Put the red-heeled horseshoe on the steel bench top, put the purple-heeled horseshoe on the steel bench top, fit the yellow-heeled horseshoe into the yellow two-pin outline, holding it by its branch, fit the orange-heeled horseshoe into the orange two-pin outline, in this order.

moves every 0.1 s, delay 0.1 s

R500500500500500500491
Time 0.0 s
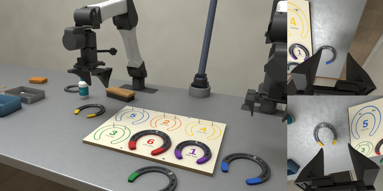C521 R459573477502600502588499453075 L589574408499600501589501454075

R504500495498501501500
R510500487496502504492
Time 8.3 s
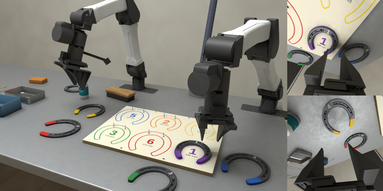C521 R440577485480597487563502422075 L548589402496599483599502487040

R502504513500489498500
R501503506499494500500
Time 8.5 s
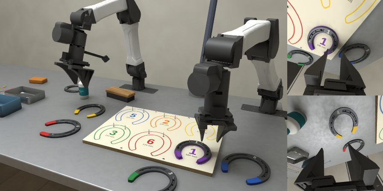C521 R441578488484598486571501430075 L548589402496599483599502487040

hold
hold
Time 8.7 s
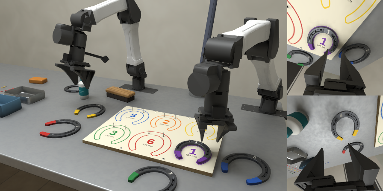C521 R441579489485598486573501432075 L548589402496599483599502487040

hold
L500513500500500499500
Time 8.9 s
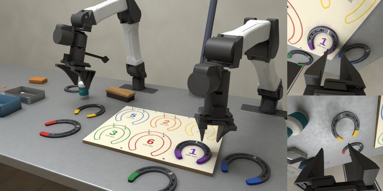C521 R441579489485598486573501432075 L548589402496599483599502487040

L499520500500500500500
L500527500
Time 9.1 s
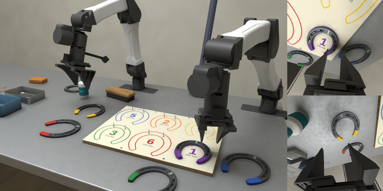C521 R441579489485598486573501432075 L548592402496599484599502487040

L499527500500499500500
L499520500500499500500
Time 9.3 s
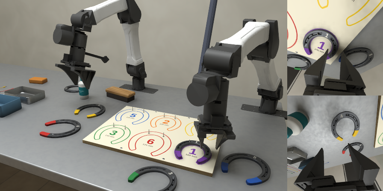C521 R441579489485598486573501432075 L548597402496599484599502487040

L499512500
hold
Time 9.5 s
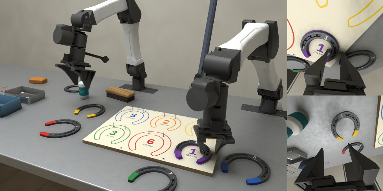C521 R441579489485598486573501432075 L548598402496599484599502487040

L500508500500499499460
hold
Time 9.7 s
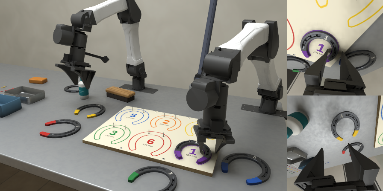C521 R441579489485598486573501432075 L548598402496599484599502488032

hold
hold
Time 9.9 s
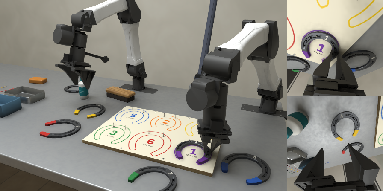C521 R441579489485598486573501432075 L548598402496599484599502488016

L500503500500500500500
L498496499500500501500
L496486499499500502500
L495474498498500503500
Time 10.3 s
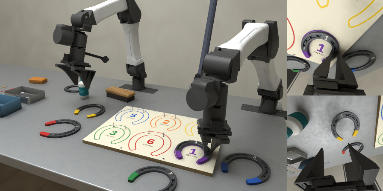C521 R441579489485598486573501432075 L548597402496599484599502488016

L496467496497500504500
L496465497
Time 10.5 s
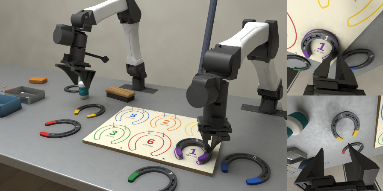C521 R441579489485598486573501432075 L548594402496599484599502488016

L496468499
L496473498
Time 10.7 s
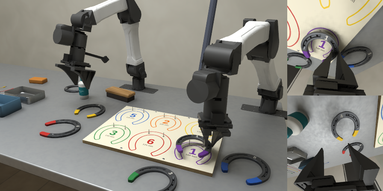C521 R441579489485598486573501432075 L548591402496599484599502488016

L497479497
hold
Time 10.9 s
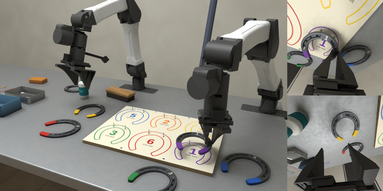C521 R441579489485598486573501432075 L548590402496599484599502488016

hold
L501482498
L509482500498501505500
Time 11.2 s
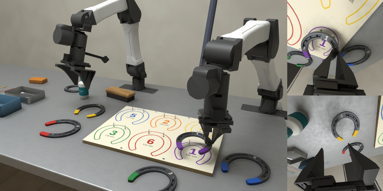C521 R441579489485598486573501432075 L548590402496599484599502488016

L526482508498503504500
L542484514498504504500
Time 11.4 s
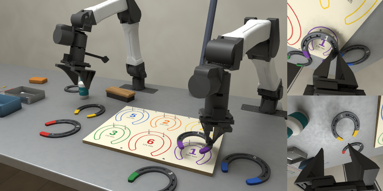C521 R441579489485598486573501432075 L550589403495599484599503487016

L551488518497504503500
L552492518497503503500
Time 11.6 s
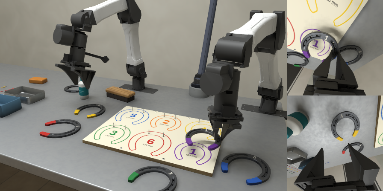C521 R441579489485598486573501432075 L560588406495599484599502484016

L553497518498503503500
L553500517
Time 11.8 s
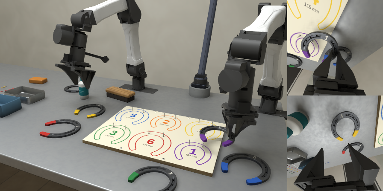C521 R441579489485598486573501432075 L571588410496598483599501483016

L552503517498501503500
L552506518498500503500
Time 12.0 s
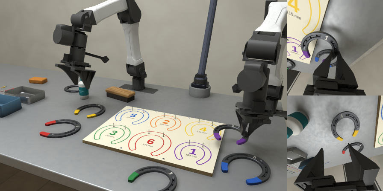C521 R441579489485598486573501432075 L583590413496599484598501482016

L549511518498498503500
L541516515498497503500
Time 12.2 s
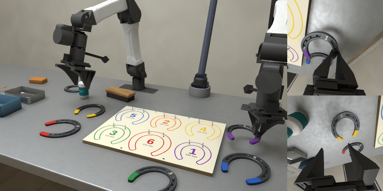C521 R441579489485598486573501432075 L594592417497599484599501483016

L524520510499498503500
L507520505501500502500
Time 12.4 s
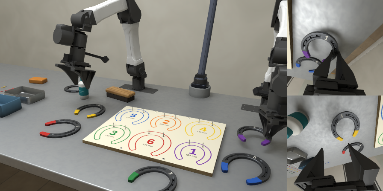C521 R441579489485598486573501432075 L602597420497599484599500486016

L498514500
L497509498
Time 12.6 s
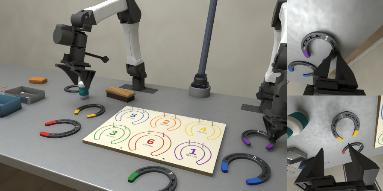C521 R441579489485598486573501432075 L604600421498599484599500486016

L498507501
L498507503502501501518
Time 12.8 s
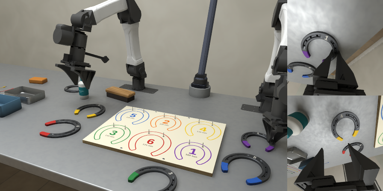C521 R441579489485598486573501432075 L604601420497599483599500486016

hold
hold
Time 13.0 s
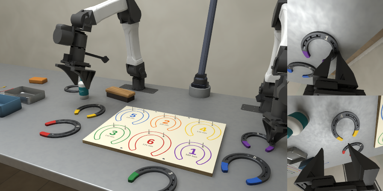C521 R441579489485598486573501432075 L604601420498599483599500486033

hold
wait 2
R500509500500500500489 L499496501500500501500
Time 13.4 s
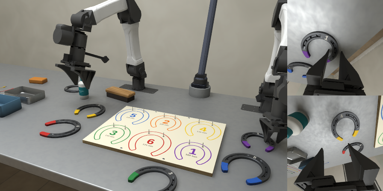C521 R441579489485598486573501432075 L604601420498599483599500486034

R501521500501500499477 L500484499499500501500
R500533503 L500466499
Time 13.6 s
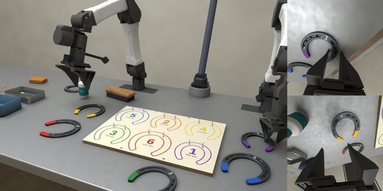C521 R441582489485598486573502432052 L604600421498599484599500486034

R498538504502500499488 L500449499498500501520
R499534504 L502441503499500502500
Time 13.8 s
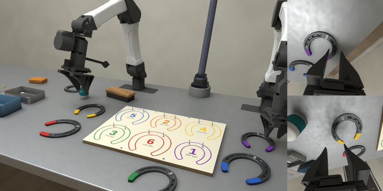C521 R441588490485598487573502432040 L604592421498599485599499486047

R500525502 L506445512502501502528
R500515502 L508465518505501501500
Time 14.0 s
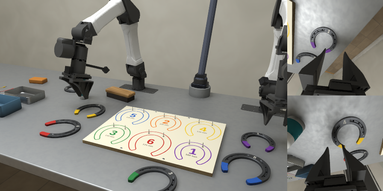C521 R441592490486598487573502432040 L605582423498599486599500486075

L508483520506501500500
L505494514
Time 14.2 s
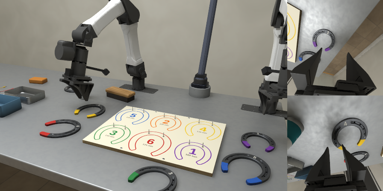C521 R441593490486598487573502432040 L607579427498600490599500486075

L502496507501500501500
hold
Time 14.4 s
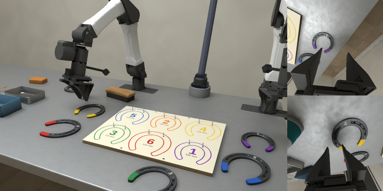C521 R441593490486598487573502432040 L607578427498600491599500486075

hold
R501514500
R502523499502499500500
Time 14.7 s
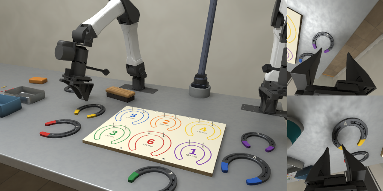C521 R441593489486598487573502432040 L607578427498600491599500486075

R502527499502500500500
R502524499
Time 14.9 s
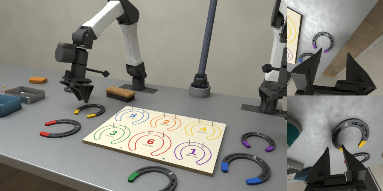C521 R441598489486598488574502432040 L607578427498600490599500486075

R501518499
hold
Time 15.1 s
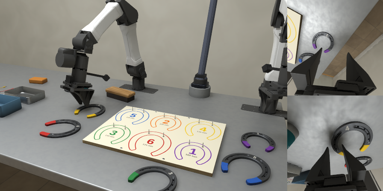C521 R442601489486598488574502432040 L607578427498600490599500486075

hold
R501506501501501500500
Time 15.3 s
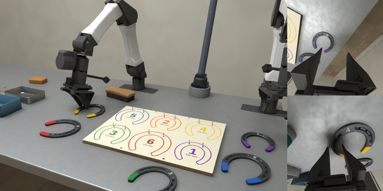C521 R441602489486598487574502432040 L607578427498600490599500486075

R501506501501501500460
hold
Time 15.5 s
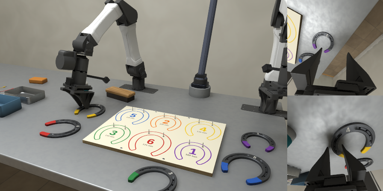C521 R441602489486598487574502432032 L607578427498600490599500486075

hold
hold
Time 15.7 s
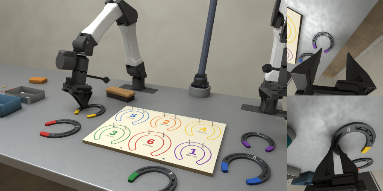C521 R441602489485598487574502432019 L607578427498600491599500486075

R501499499500501501500
R499485495497501502500
R499473493496501502500
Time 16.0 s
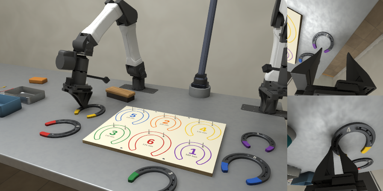C521 R441602489485598487573502432019 L607578427498600491599500486075

R499463493
R496463491
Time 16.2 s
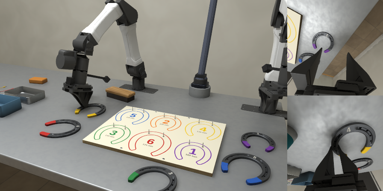C521 R443600489487598489573502432019 L607578427498600491599500486075

R495471491
hold
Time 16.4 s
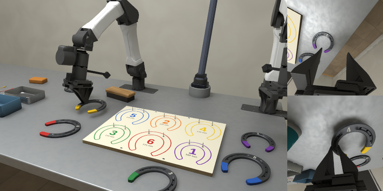C521 R442595489486598488573502432019 L607578427498600491599500486075

hold
hold
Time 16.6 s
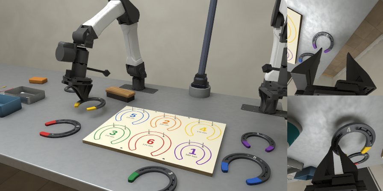C521 R442594489485598487573502432019 L607578427498600491599500486075

R502482492
R510478490496500502500
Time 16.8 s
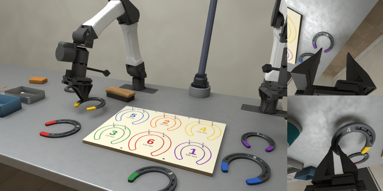C521 R442594489485598487573502432019 L607578427498600491599500486075

R526478485497498502500
R541481480497497502500
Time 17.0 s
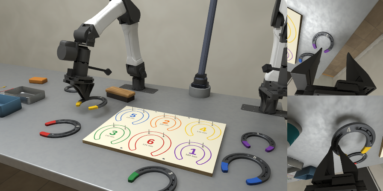C521 R446592487485598488574503433019 L607578427498600491599500486075

R551483476497496502500
R554486477498495501500
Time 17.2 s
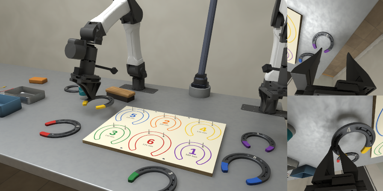C521 R456589482484598486576503436019 L607578427498600491599500486075

R554490476499495500500
R552492474499496500500
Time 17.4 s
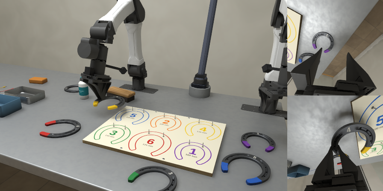C521 R466589478485598486579504439019 L607578427498600491599500486075

R552491471498496501500
R552492468497496501500
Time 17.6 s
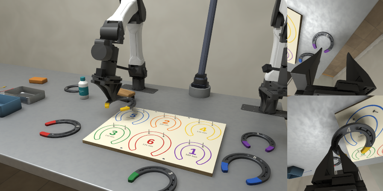C521 R476588474485598486581504442019 L607578427498600491599500486075

R555493468497497501500
R557494468497498501500
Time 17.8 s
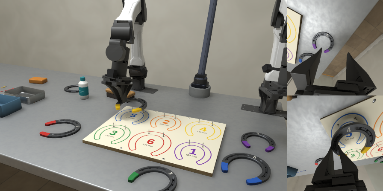C521 R486588469485598485583505444019 L607578427498600491599500486075

R557494470497498500500
R556495471497499500500
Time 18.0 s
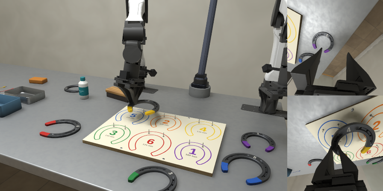C521 R496588464484598485584505446019 L607578427498600491599500486075

R556496471
R556496470497501500500
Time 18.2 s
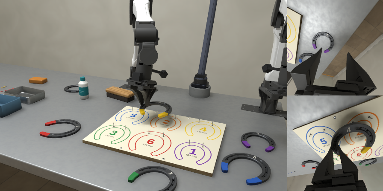C521 R507588459484597485584505446019 L607578427498600491599500486075

R557496470496502500500
R558495471496503500500
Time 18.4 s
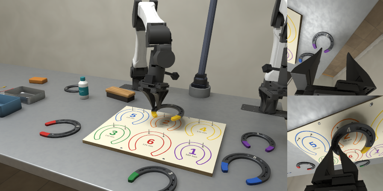C521 R517588454483597484584506446019 L607578427498600491599500486075

R558496472496504500500
R556498473497505499500
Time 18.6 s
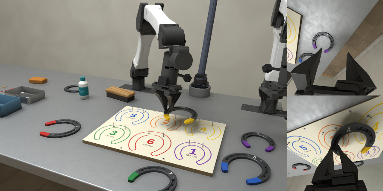C521 R527588449482597484582506444019 L607578427498600491599500486075

R545502478497505499500
R531505484
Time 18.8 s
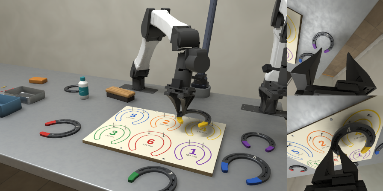C521 R536590445482597484581505441019 L607578427498600491599500486075

R518507490
R510506491497501499500
